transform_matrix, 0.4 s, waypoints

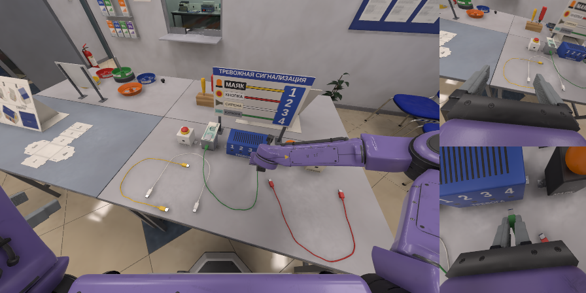R 525 -181 891, 49 -10 -87, -20 -98 0, 15. L 268 472 1080, 89 -18 -43, -20 -98 -1, 94. Base. Head 0 49. Camera 129 0 1458, 66 0 -75, 0 -100 0
right matrix: 0.850 -0.203 0.486 0.525 -0.174 -0.979 -0.105 -0.181 0.497 0.005 -0.868 0.891; gripper: 0.015
left matrix: 0.416 -0.199 0.887 0.268 -0.094 -0.980 -0.175 0.472 0.904 -0.011 -0.426 1.080; gripper: 0.094
base: 0.000 0.000 0.000
head: 0.000 0.851

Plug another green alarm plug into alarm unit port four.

right matrix: 0.838 -0.255 0.483 0.537 -0.221 -0.967 -0.128 -0.184 0.499 0.001 -0.866 0.879; gripper: 0.000
left matrix: 0.416 -0.199 0.888 0.267 -0.094 -0.980 -0.176 0.472 0.905 -0.011 -0.426 1.081
head: 0.001 0.850
